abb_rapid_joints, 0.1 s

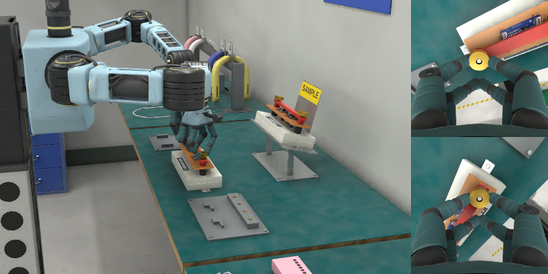R joints 91 36 -96 114 -92 84 46, 403 -86 902, 0 0 -100, -85 -52 -1, 21, tips 18 -18 130, 19 19 130, -19 5 126, -19 -5 126. L joints 103 37 -109 117 -85 76 -35, 393 95 902, 0 0 -100, -40 -92 0, 21, tips 18 18 129, 19 -20 130, -19 -5 126, -19 4 126. Torso joints 662. Base. Camera 80 -1549 1436, 22 92 -31, 97 -23 0
T_ROB_R: MoveAbsJ [91.3,36.5,-96.3,114.0,-91.6,84.3,46.3], vmax, fine, tool0;
T_ROB_R: g_MoveTo 20.8;
T_ROB_R: Set_thumb [17.7,-18.3,129.6];
T_ROB_R: Set_index [18.6,18.8,130.1];
T_ROB_R: Set_middle [-18.6,4.9,125.8];
T_ROB_R: Set_ring [-18.6,-4.6,125.8];
T_ROB_L: MoveAbsJ [103.2,36.7,-108.7,117.0,-85.3,75.7,-35.3], vmax, fine, tool0;
T_ROB_L: g_MoveTo 21.0;
T_ROB_L: Set_thumb [18.4,17.7,129.3];
T_ROB_L: Set_index [18.6,-19.5,130.1];
T_ROB_L: Set_middle [-18.6,-5.3,126.0];
T_ROB_L: Set_ring [-18.6,4.3,125.7];
Set_torso [661.9];
Set_base [0.0,0.0,0.0];

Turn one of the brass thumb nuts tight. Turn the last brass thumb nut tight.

T_ROB_R: MoveAbsJ [92.4,34.9,-97.1,110.8,-90.5,83.9,81.6], vmax, fine, tool0;
T_ROB_R: g_MoveTo 6.2;
T_ROB_R: Set_thumb [18.6,10.4,114.1];
T_ROB_R: Set_index [18.6,-23.2,101.6];
T_ROB_R: Set_middle [-18.6,-23.2,103.8];
T_ROB_R: Set_ring [-18.6,23.8,103.5];
T_ROB_L: MoveAbsJ [103.0,38.4,-108.3,116.1,-85.5,76.1,-74.7], vmax, fine, tool0;
T_ROB_L: g_MoveTo 6.0;
T_ROB_L: Set_thumb [18.5,-9.4,115.2];
T_ROB_L: Set_index [18.6,22.3,102.2];
T_ROB_L: Set_middle [-18.6,21.5,105.2];
T_ROB_L: Set_ring [-18.6,-22.4,104.8];
Set_torso [660.2];
Set_base [0.1,0.0,0.0];
